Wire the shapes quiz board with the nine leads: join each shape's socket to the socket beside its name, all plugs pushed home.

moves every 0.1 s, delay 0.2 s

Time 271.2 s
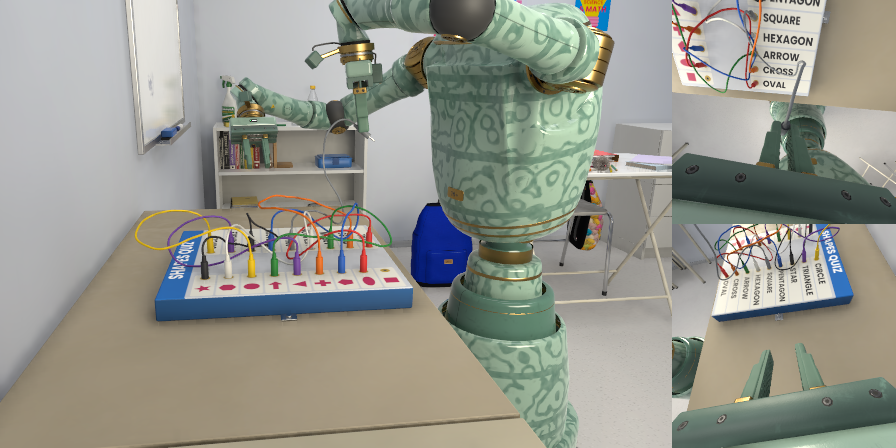C515 R455555579519570432404500474030e500533659 L515529525505600500508499600010e552482460

L511499447504523513500e552533457
L511502446505522513500
L511505445507521512500
L512508444508520512500
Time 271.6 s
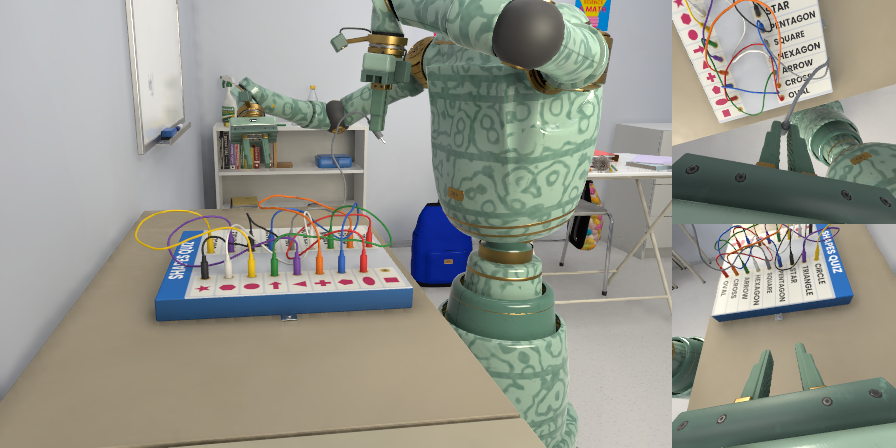C515 R455555578519571432404500474030e501533659 L520527502486599508542499591010e575496442

L513512446509518512500
L514518449509517511500
L513528454509515510500
L511537460510514509500
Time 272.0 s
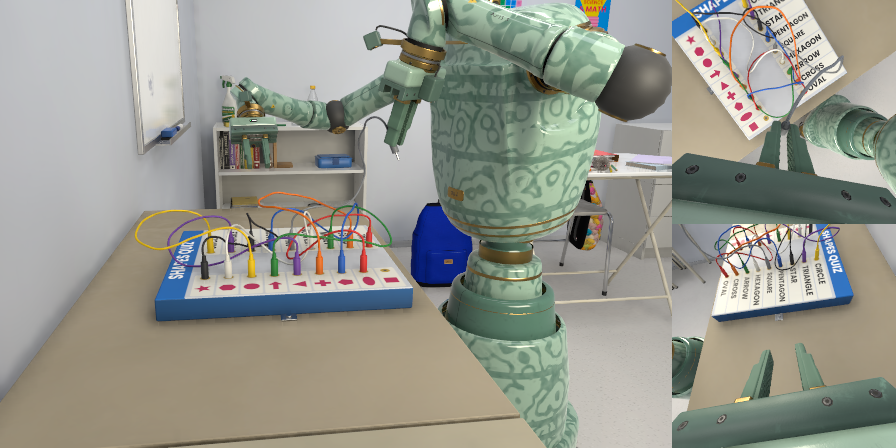C515 R455555578519571432404500474030e501533659 L525532478472592526566499575010e606507435

L508545469510513509500
L505552478509511508500
L502556487509510507500
L499554498509509506500
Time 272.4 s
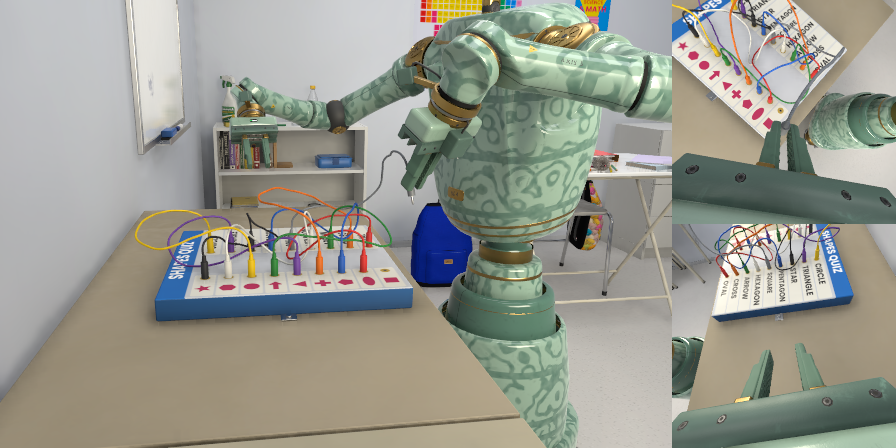C515 R455555578519571432404500474030e501533659 L530549462467582546580499560010e621510437

L490541518508507505500
L481525536506505504500
L481511538503503503500
L485502530
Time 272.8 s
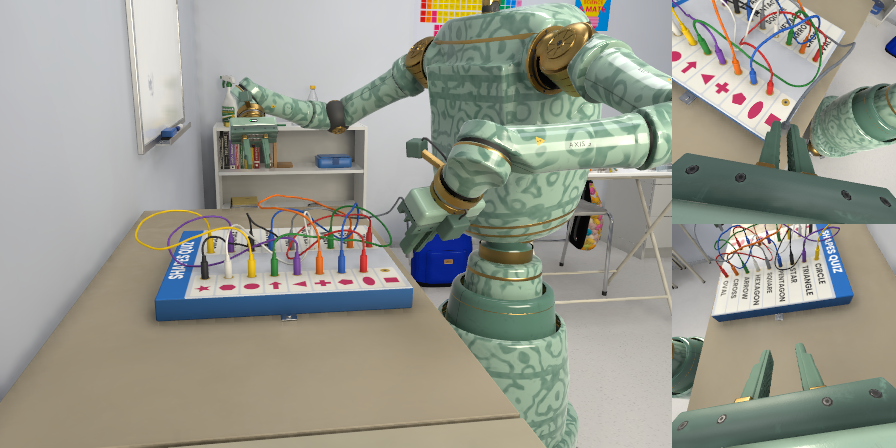C515 R455555578519571432404500474030e500533659 L527570464466572560587499550010e616523440

L492499516
hold
hold
hold
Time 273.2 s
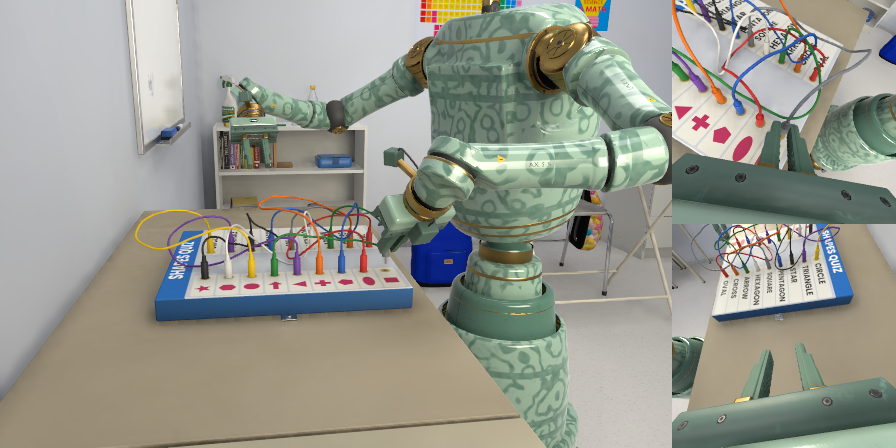C515 R455555578519571432404500474030e500533659 L521572475466571562588500548010e612526441

hold
L501503500
L501507500
L501507500
L500506501
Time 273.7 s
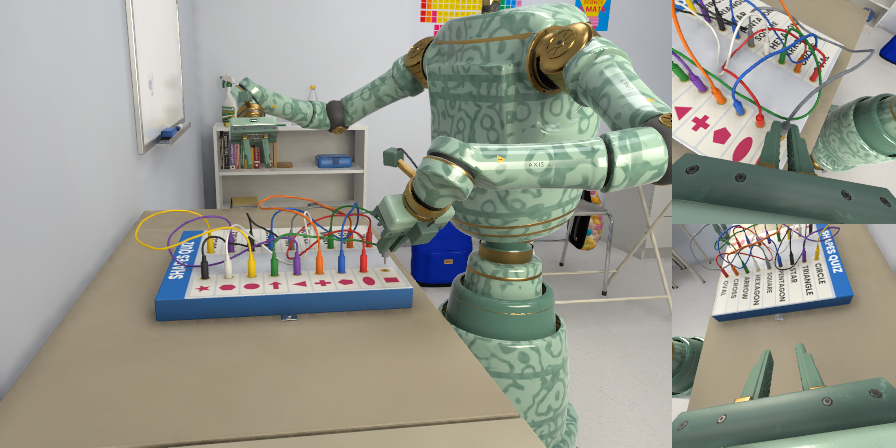C515 R455555578519571432404500474030e500533659 L521573474466571562588500548010e612527441

L500505501
L501505500
L501504500
hold
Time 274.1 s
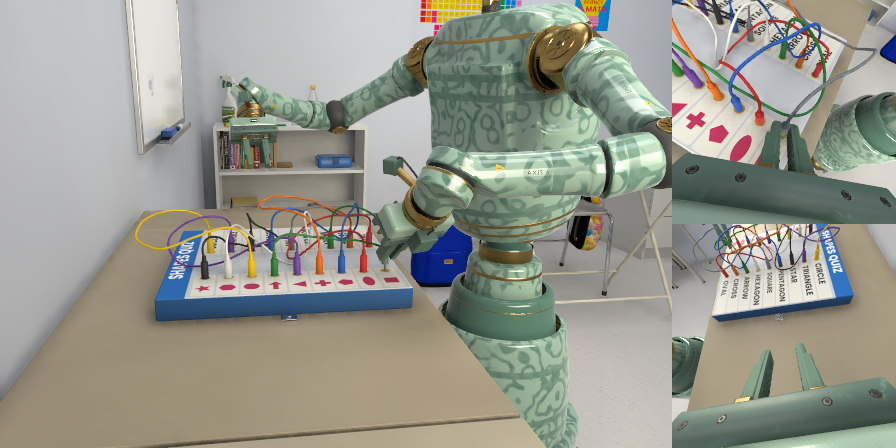C515 R455555578519571432404500474030e500533659 L521576475466571562588500548010e612528441

hold
L501506500
L501511500
L501512500
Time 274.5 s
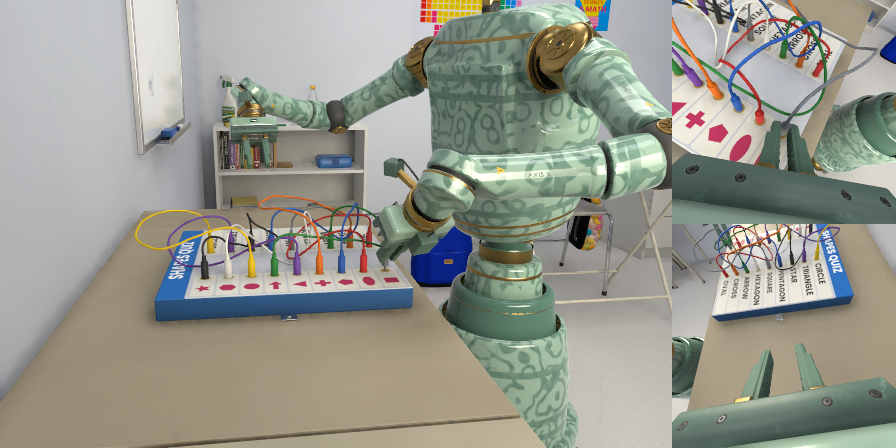C515 R455555579519571432404500474030e501533659 L521576474466570562588500548010e612528442

L501513500
L501513501
hold
L501504501
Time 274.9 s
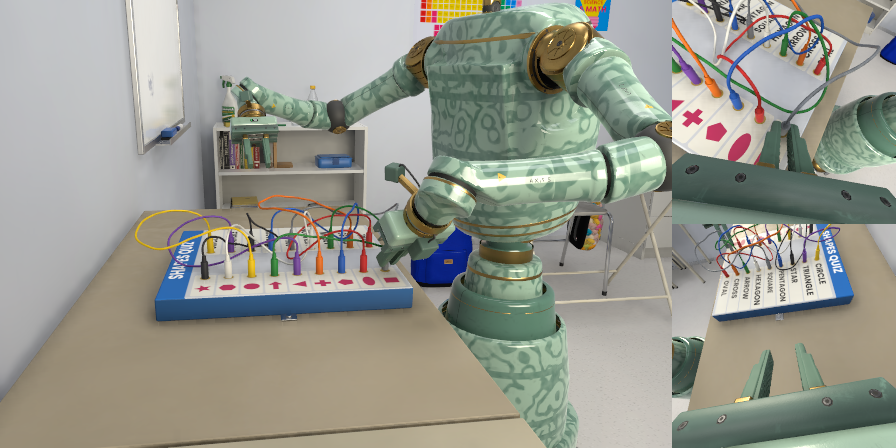C515 R455555579519571432404500474030e501533659 L521578474465569563588500548010e612530442

L501500501
L501501501
L500503501
hold
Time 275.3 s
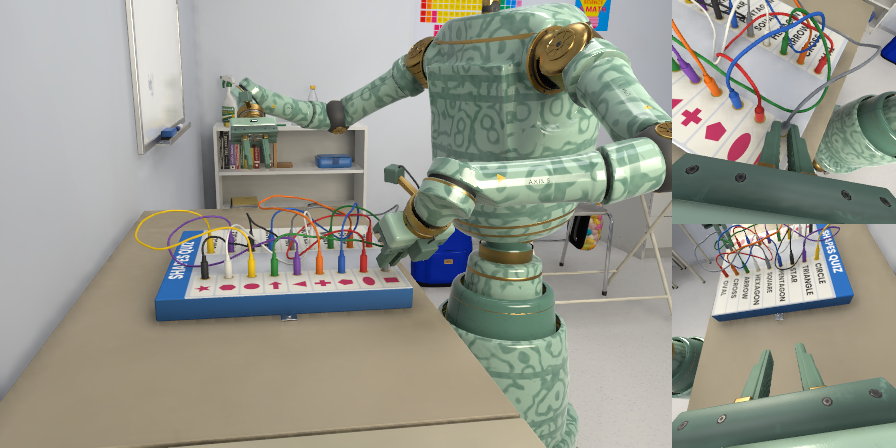C515 R455555578519571432404500474030e500533659 L521578474465570562587500548010e612529442

hold
hold
L501503500500500499512
hold
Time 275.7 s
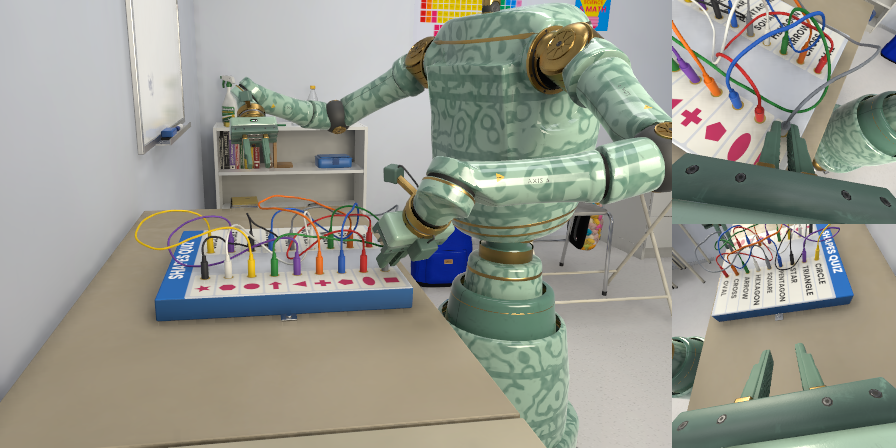C515 R455555578519571432404500474030e500533659 L521578474466570562588500548010e612529442

hold
hold
L502495497
L506487490
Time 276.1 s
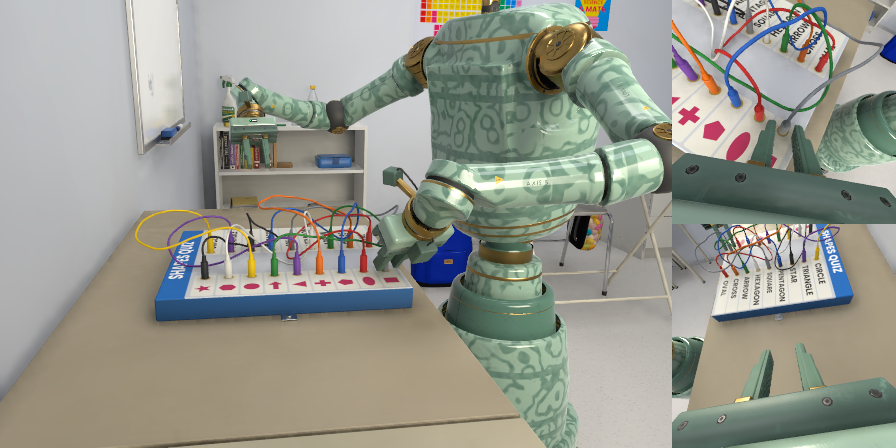C515 R455555578519571432404500474030e500533659 L521579474466570562588499548022e612530442

L510478482498500499500
L513469476496500498500
L514463473492500496500
L514460473489500494500
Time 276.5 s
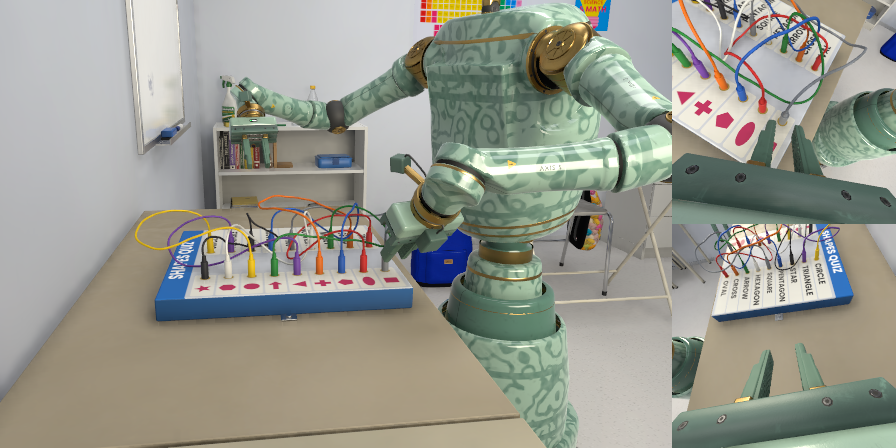C515 R455555578519571432404500474030e500533659 L525570467467573560587500549022e616522439

L516463470487501493508
L519471464486501493500
L521482461487500493500
L521493460489500494500
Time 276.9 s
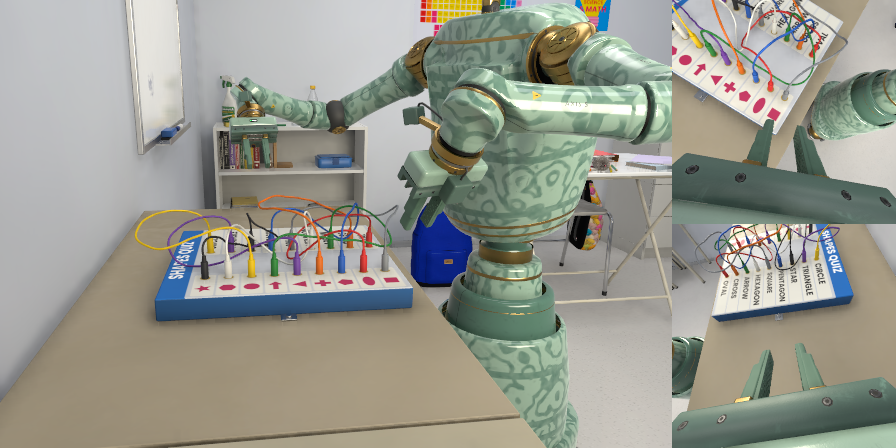C515 R455555579519571432404500474030e501533659 L533554453475586545588500548030e619511437

L519499463492500495500
L515500472495500497500
L510500482
hold
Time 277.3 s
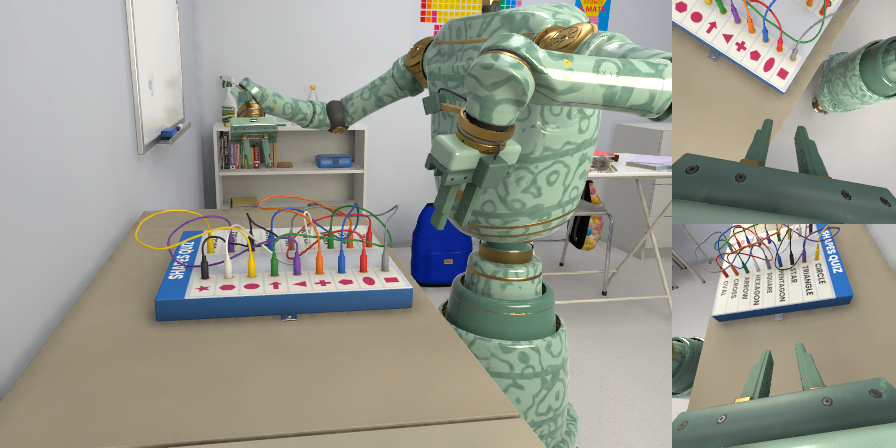C515 R455555578519571432404500474030e500533659 L541552438481592534587500549030e622506436

L501500499
hold
hold
hold
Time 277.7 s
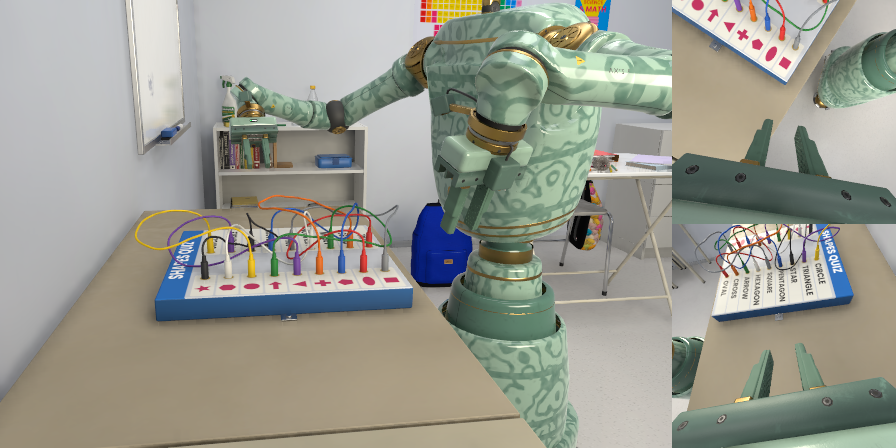C515 R455555578519571432404500474030e500533659 L542552436482593533587500549030e623506436

hold
hold
hold
hold
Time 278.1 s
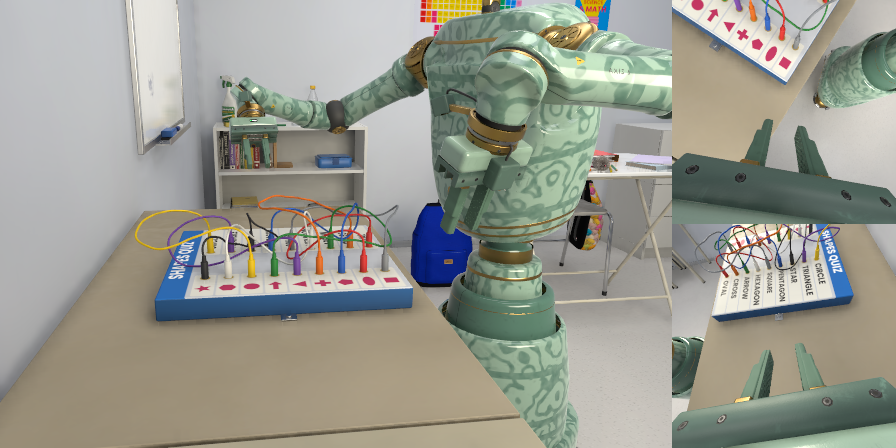C515 R455555578519571432404500474030e500533659 L542552436482593533587500549030e623506436

hold
hold
hold
hold
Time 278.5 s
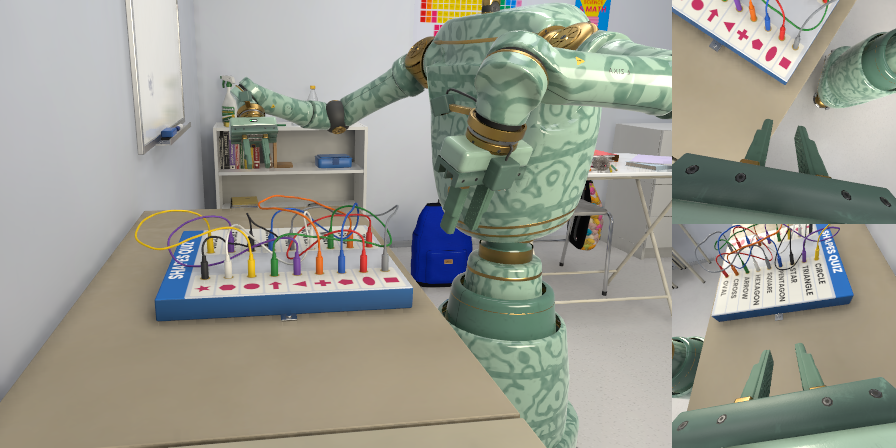C515 R455555578519571432404500474030e500533659 L542552436482593533587500549030e622506436

done
